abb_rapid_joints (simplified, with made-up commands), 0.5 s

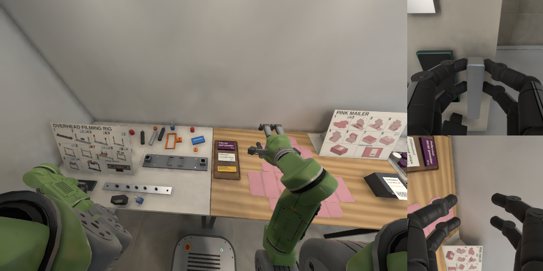R joints 0 -29 47 139 140 119 138, 456 -196 1200, 86 0 -50, 50 3 86, 45, tips 18 -31 146, 18 30 146, -18 30 146, -18 -30 146. L joints 63 17 17 65 140 114 77, 301 660 844, 1 12 -99, -100 4 0, 16, tips 18 16 145, 18 -16 145, -18 -16 145, -18 16 146. Torso joints 771. Base. Camera 108 7 1613, 64 4 -77, 7 -100 0
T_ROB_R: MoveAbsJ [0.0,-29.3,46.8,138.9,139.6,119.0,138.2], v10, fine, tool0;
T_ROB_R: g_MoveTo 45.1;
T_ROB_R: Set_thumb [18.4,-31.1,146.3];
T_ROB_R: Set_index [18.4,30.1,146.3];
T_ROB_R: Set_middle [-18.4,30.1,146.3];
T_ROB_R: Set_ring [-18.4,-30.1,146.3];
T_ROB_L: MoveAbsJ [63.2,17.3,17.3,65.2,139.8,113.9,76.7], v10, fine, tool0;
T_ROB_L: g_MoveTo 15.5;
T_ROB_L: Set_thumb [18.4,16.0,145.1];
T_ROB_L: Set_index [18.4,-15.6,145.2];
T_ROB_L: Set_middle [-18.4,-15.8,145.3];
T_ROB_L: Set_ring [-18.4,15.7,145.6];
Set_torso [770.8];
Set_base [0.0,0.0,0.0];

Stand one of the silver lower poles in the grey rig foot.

T_ROB_R: MoveAbsJ [0.2,-29.3,46.7,139.0,139.9,119.0,138.1], v10, fine, tool0;
T_ROB_R: Set_thumb [18.4,-30.8,146.2];
T_ROB_R: Set_index [18.4,30.4,146.3];
T_ROB_R: Set_middle [-18.4,30.4,146.3];
T_ROB_R: Set_ring [-18.4,-30.4,146.3];
T_ROB_L: MoveAbsJ [62.0,14.6,19.4,67.9,137.2,115.9,73.5], v30, fine, tool0;
T_ROB_L: g_MoveTo 0.5;
T_ROB_L: Set_thumb [18.4,-5.0,134.7];
T_ROB_L: Set_index [18.4,16.4,128.3];
T_ROB_L: Set_middle [-18.4,16.4,127.1];
T_ROB_L: Set_ring [-18.4,-17.5,126.4];
Set_base [-0.1,0.2,0.0];
